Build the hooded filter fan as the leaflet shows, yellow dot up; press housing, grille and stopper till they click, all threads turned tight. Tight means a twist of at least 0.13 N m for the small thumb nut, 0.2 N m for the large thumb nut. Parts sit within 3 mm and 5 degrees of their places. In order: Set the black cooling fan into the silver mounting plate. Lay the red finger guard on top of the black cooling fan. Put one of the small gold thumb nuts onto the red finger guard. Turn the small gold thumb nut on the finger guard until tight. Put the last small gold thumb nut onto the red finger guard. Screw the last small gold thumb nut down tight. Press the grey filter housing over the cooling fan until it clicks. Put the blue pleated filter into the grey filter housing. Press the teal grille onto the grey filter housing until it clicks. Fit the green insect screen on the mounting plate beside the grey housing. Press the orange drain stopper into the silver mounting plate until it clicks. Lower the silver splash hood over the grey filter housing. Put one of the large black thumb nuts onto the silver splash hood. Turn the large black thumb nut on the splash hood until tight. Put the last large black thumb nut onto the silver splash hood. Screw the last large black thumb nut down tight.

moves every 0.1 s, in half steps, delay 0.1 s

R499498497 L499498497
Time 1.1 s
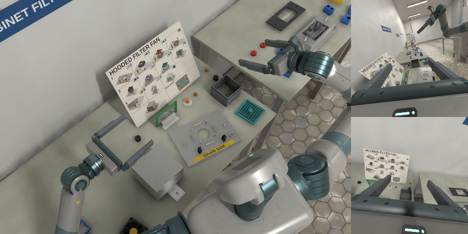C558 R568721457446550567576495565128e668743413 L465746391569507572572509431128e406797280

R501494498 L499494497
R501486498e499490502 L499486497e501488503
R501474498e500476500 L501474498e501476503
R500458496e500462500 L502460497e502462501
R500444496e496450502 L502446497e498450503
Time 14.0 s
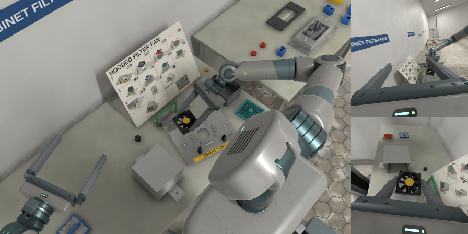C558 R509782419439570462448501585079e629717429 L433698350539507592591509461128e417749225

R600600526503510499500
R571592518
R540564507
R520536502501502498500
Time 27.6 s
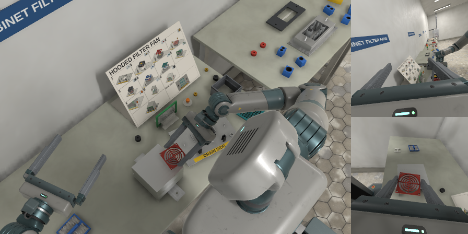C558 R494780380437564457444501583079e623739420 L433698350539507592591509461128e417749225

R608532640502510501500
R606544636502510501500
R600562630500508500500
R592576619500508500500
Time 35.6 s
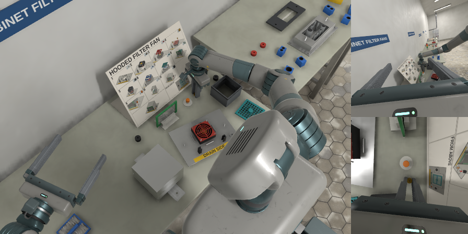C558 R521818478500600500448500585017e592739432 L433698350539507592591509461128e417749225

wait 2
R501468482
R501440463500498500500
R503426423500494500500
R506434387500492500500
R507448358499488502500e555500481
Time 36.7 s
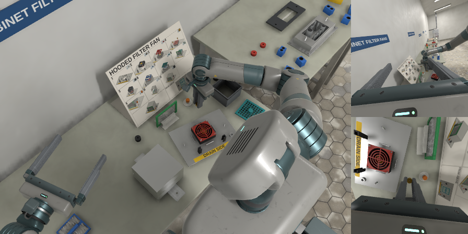C558 R522803452499600501441499581017e605737430 L433698350539507592591509461128e418749225

R506464339498486499500
R507472342497486501500
R506486351497488501500
R506514383498490499500
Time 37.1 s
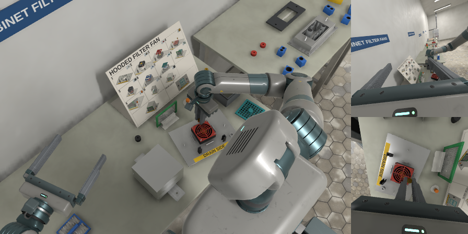C558 R523798428499600501435499576017e608739427 L433698350539507592591509461128e418749225

R504536421
R503538460e497530477
hold
R501510494
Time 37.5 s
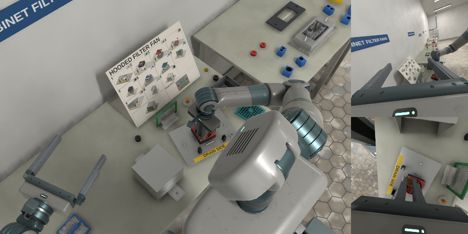C558 R524801413500600501432499573017e608744424 L433698350539507592591509461128e417749225

hold
hold
hold
R501502498
R503506499
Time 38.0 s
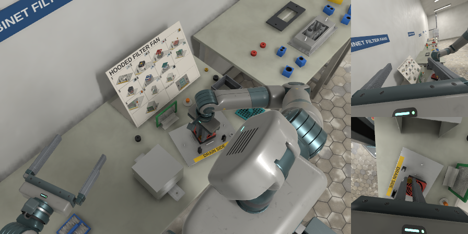C558 R524803412500600500432500573017e608745423 L433698350539507592591509461128e417749225

R503510499
R502512501
R502514501
R501514498
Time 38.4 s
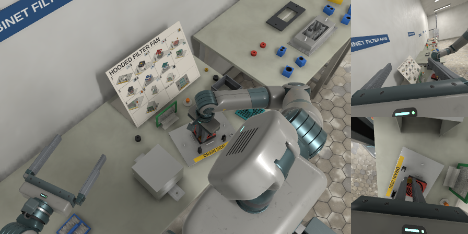C558 R524804412500600501432500573017e608745422 L433698350539507592591509461128e417749225

R501514498
R502514497
R503514499
R501498498
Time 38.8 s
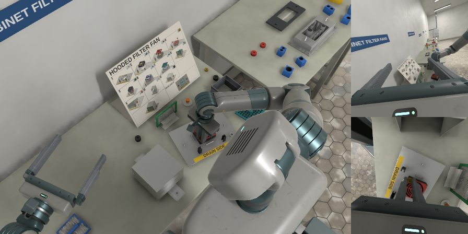C558 R524806412500600501432500573017e608746422 L433698350539507592591509461128e417749225

hold
hold
hold
hold
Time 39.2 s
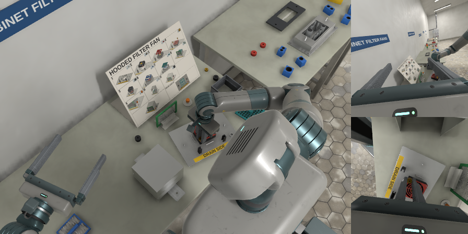C558 R524807412500600501432500573017e608746422 L433699350539507592591509461128e417749225

hold
hold
R503498499498500499500
R504496500
R504498500
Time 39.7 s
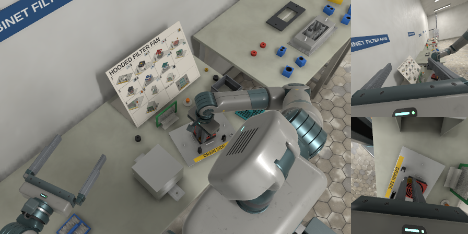C558 R524806412500600500432500573017e608746422 L433698350539507592591509461128e417749225

R504502500
R503508499
R502512497
R501514498
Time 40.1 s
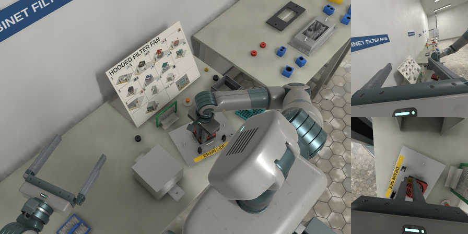C558 R524806412500600500432500573017e608746422 L433698350539507592591509461128e417749225

R501514498
R501510498
R501498498
hold
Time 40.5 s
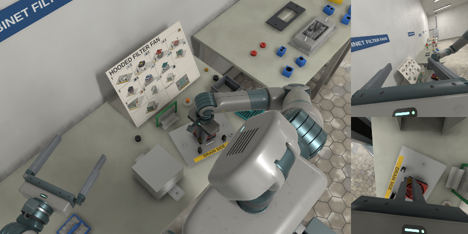C558 R524808412500600500432500573017e608746422 L433698350539507592591509461128e417749225

hold
hold
hold
hold
R503498499500542500506
